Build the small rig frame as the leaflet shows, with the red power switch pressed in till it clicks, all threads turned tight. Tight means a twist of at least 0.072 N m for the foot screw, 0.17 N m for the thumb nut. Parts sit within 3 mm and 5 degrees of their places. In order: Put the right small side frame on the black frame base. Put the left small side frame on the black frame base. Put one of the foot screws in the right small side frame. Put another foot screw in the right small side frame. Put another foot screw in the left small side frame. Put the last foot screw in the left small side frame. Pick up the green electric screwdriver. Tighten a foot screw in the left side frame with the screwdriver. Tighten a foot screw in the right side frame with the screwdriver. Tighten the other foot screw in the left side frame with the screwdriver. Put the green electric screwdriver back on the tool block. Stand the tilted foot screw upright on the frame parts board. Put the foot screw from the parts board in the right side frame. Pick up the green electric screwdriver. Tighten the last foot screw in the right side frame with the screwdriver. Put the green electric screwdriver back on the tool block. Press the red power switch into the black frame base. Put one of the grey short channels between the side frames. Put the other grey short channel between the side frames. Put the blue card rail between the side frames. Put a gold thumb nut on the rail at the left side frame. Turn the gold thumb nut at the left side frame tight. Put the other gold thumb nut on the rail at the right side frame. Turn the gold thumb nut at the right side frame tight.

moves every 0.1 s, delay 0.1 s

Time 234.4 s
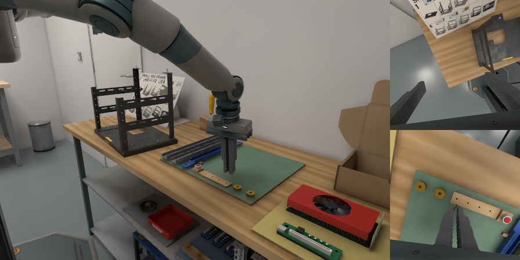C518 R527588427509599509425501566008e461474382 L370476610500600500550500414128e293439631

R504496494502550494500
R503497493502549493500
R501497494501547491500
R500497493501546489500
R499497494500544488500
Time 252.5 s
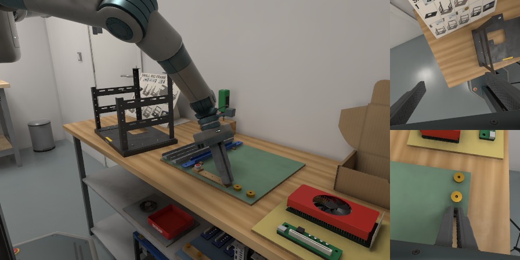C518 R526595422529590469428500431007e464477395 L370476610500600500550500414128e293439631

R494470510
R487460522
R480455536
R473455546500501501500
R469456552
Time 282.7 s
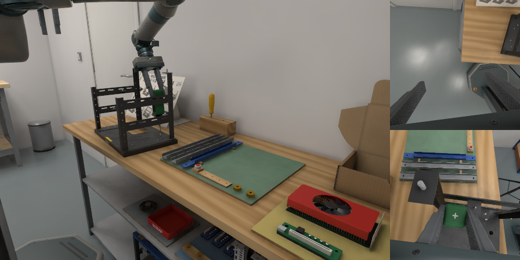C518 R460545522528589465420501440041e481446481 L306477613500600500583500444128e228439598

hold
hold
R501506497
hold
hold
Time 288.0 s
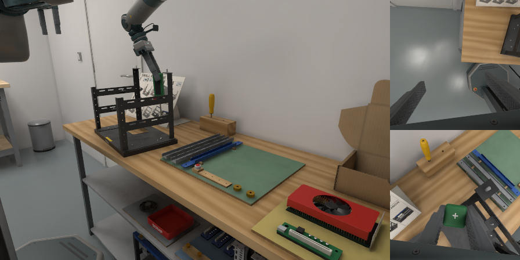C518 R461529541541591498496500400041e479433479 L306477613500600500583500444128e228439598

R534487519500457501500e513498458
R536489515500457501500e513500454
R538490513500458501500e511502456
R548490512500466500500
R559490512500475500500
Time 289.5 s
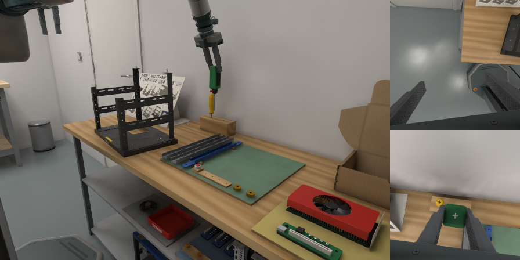C518 R528523555527592527569501427041e487439457 L307476613500600500583500444128e228439598

R518525499500500499500
hold
R500505499
hold
hold
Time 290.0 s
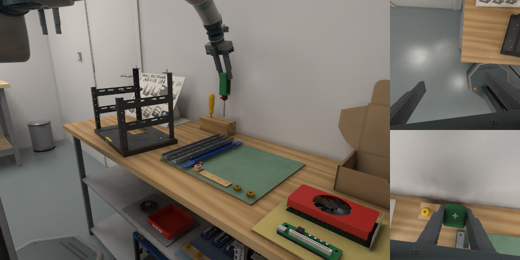C518 R538530555528592527569501427041e487445461 L307476613500600500583500444128e228439598

hold
hold
hold
R498498499
R497497500
hold
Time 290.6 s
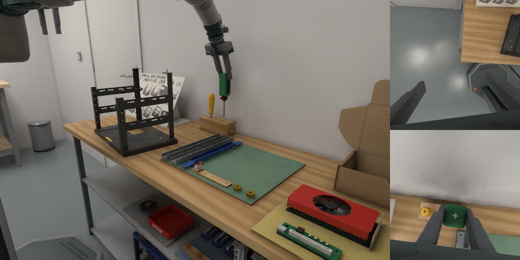C518 R538531556528592527569501427041e487445461 L307476613500600500583500444128e228439598

hold
hold
hold
R500503499
R500508500
R500515500
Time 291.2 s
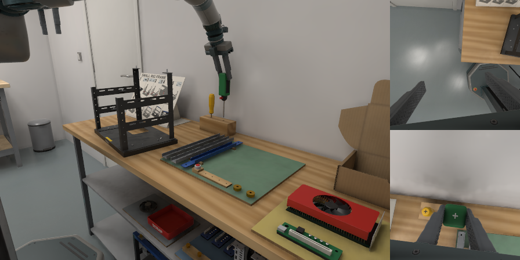C518 R537531556528592527569501427041e487445461 L307476613500600500583500444128e228439598

R500519500
R499527499
R499534498
R499538498
R499538498
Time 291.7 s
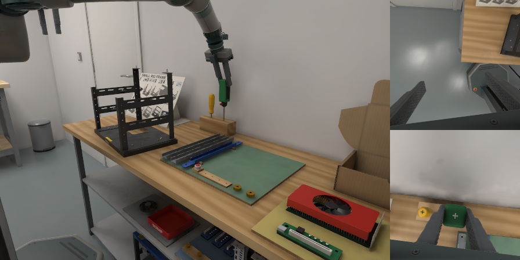C518 R538540556528592527569501427041e487450463 L306476613500600500583500444128e228439598

R498528499
hold
hold
hold
hold
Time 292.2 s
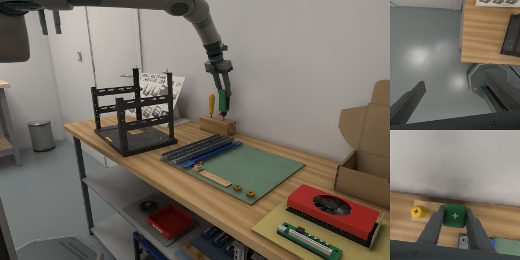C518 R538551556528592527569501427041e486455465 L307476613500600500583500444128e228439598

R499499498500500500520
hold
hold
hold
hold
hold
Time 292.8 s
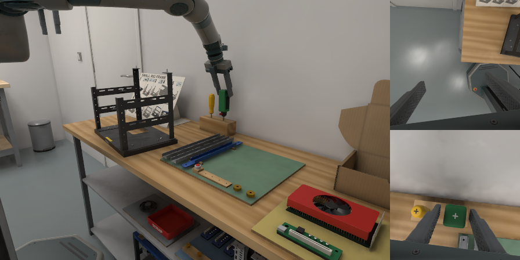C518 R538551556528592527569501427061e486455465 L306476613500600500583500444128e228439598

R497490496
R494480494
R491469491e502479487
R488464489
R489467489
R491474491
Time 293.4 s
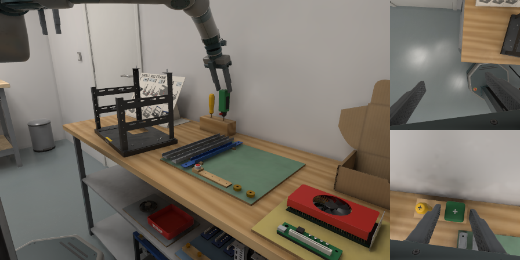C518 R535542554528592527568501427061e487448460 L306476613500600500583500444128e228439598

R494484494
R497491497
hold
hold
hold
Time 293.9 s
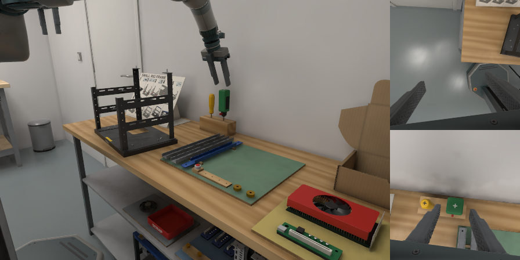C518 R533537552528592527569500427061e488446458 L306477613500600500583500444128e228439598

hold
B500499495
B499495482
B499490464
B498486450
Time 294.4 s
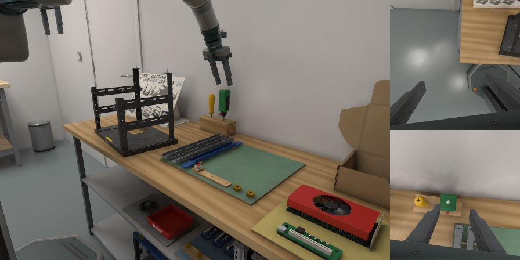C518 R537536544529592526566500425061e488446454 L312477613500600500581500441128e232439600

B498484445
B498485451
B499490465
B499496483
R494495504
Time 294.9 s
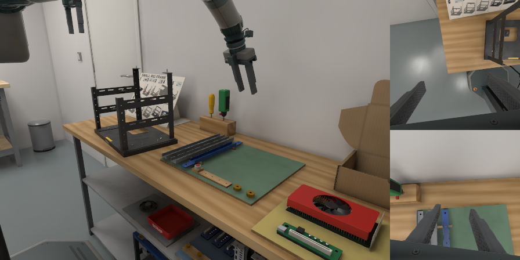C518 R555538501532592522553501415061e490446419 L344476606499600500570501429128e263439608

hold
hold
hold
hold
hold
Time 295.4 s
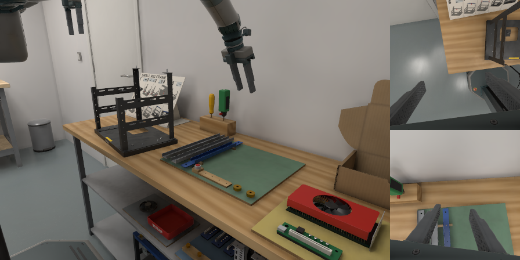C518 R553537503533592521553500415061e489446419 L343477608500600500570500429128e263439608

hold
hold
hold
hold
hold
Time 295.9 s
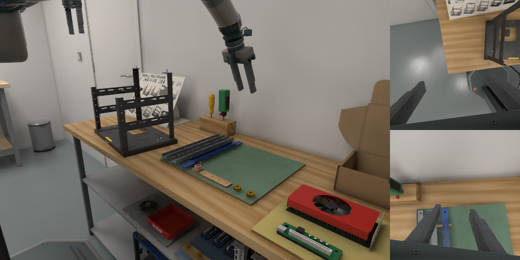C518 R553537503533592521553500415061e490446419 L342476607500600500570500429128e263439608

hold
R491506488499507502474
R481514477498515504500
R468523462497525507500
R460529453497532509500
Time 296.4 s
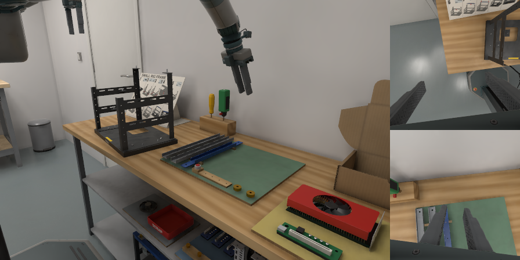C518 R550539499532593517545501411035e490446418 L343476607500600500570500429128e263439608

R454533447497536510500
R452535445497538511500e498517474
R451536444498539511500e497519471
R451536445500539512500e496519469
R451536445501539512500e495516468
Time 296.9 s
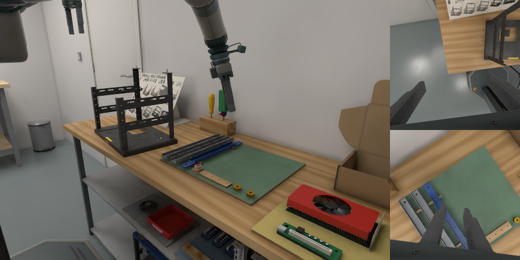C518 R531554477522598499493501400035e488451406 L343476607500600500570500429128e263439608

R450536446502539512500e493515465
R449536447503539511500e491515462
R449536448504539511500e489516460
R451536450506537510500e486517456
R454538453506533509500e486515460
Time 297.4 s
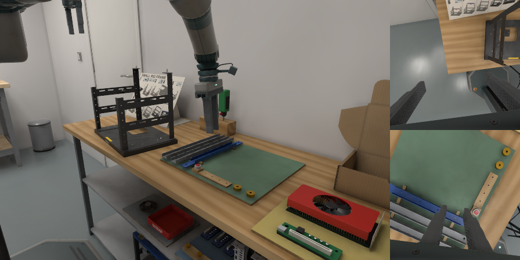C518 R512569457506600497444501417035e485457390 L343476607500600500570500429128e263439608

R464541462504523506500e489517472
R475542474e494518487
R486532486
R493519494501502501500
hold
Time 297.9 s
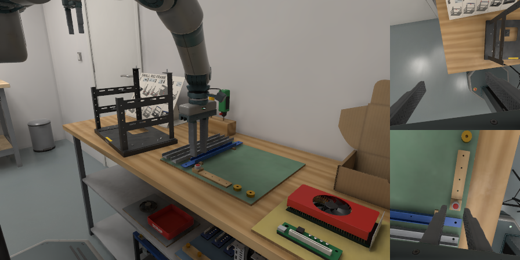C518 R503582447500600500428500430035e482462383 L343476607500600500570500429128e263439608

hold
hold
hold
R499510500
R499520500
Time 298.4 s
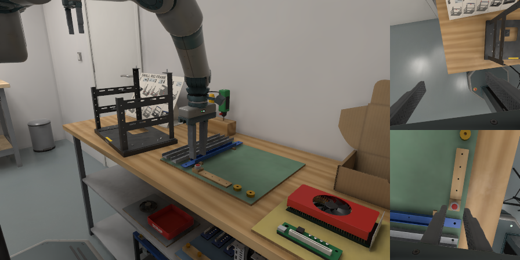C518 R502584447500600500428500431035e482463383 L343476607500600500570500429128e263439608

R499528500
R499529500
R499521500
hold
hold
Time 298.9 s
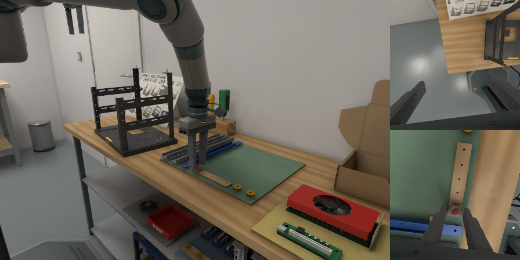C518 R502593447499600500428500431035e483468387 L343476607500600500570500429128e263439608

hold
hold
hold
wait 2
R499499499500500500464
hold
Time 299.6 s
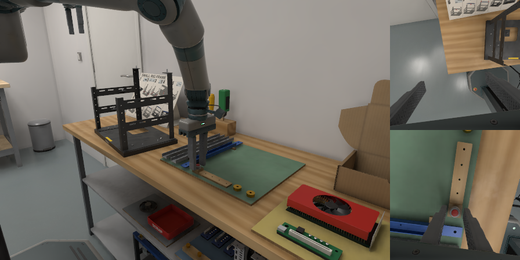C518 R502594447500600500428500431033e483468387 L343476607500600500570500429128e263439608

hold
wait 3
R499490500
R498479501
R491466508
R482457517
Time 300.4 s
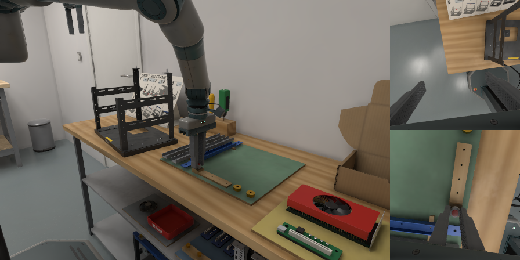C518 R502590447500600500428500431020e482466385 L343476607500600500570500429128e263439608

R472453527e502483501
R465452534499501500500e505484510
R461452537499502500500e507483516
R459453539
R458453540500502500500
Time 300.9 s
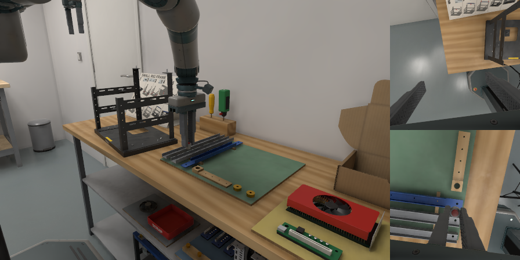C518 R492574457500600500427500431020e483461386 L343476607500600500570500429128e263439608

R458453540
R458453540500502500500
R459453539
R459454539500502501500e509482540
R459454539e509479542
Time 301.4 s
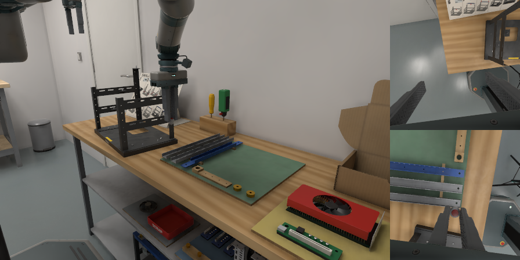C518 R476556473501600500426501433020e486456395 L343476607500600500570500429128e263439608

R459453540500502501500e508476545
R458453540
R457455539500502500500
R456456540
R452465540e500478560
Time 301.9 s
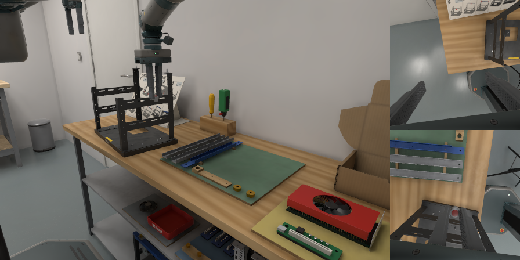C518 R461539489500600500424500435020e489447412 L342477607500600500570500429128e263439608

R449476540500501500500e497482566
R447498535500502500500
R448520528
R454541518500502501500
R461554510
